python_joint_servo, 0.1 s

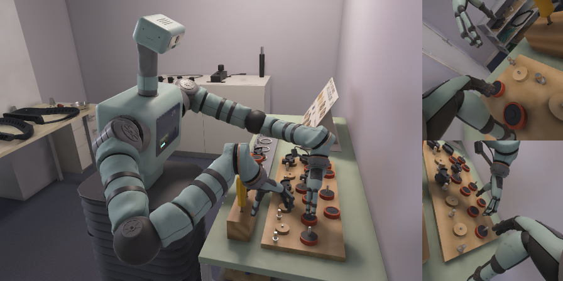R joints 50 63 -34 126 85 -89 61, 470 -172 151, 0 0 -100, 87 50 0, 81, tips 13 -10 103, 20 89 104, 5 90 105. L joints 74 19 -45 56 110 -86 -26, 577 -27 86, 0 0 -100, 1 100 0, 74, tips 13 4 105, 20 -82 106, 5 -82 105. Torso joints 226. Base. Camera 540 -873 661, -28 87 -40, 96 29 -5
right.servo_j([0.870, 1.092, -0.597, 2.193, 1.480, -1.553, 1.064])
right.gripper.move(0.081)
right.move_thumb(0.013, -0.010, 0.103)
right.move_index(0.020, 0.089, 0.104)
right.move_middle(0.005, 0.090, 0.105)
left.servo_j([1.299, 0.337, -0.790, 0.984, 1.926, -1.496, -0.460])
left.gripper.move(0.074)
left.move_thumb(0.013, 0.004, 0.105)
left.move_index(0.020, -0.082, 0.106)
left.move_middle(0.005, -0.082, 0.105)
torso.move(0.226)
base.move(0.000, 0.000, 0.000)

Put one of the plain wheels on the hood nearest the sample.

right.servo_j([0.871, 1.091, -0.598, 2.193, 1.480, -1.553, 1.064])
left.servo_j([1.276, 0.323, -0.793, 0.966, 1.899, -1.467, -0.487])
left.gripper.move(0.068)
left.move_thumb(0.013, 0.000, 0.105)
left.move_index(0.020, -0.077, 0.106)
left.move_middle(0.005, -0.077, 0.105)
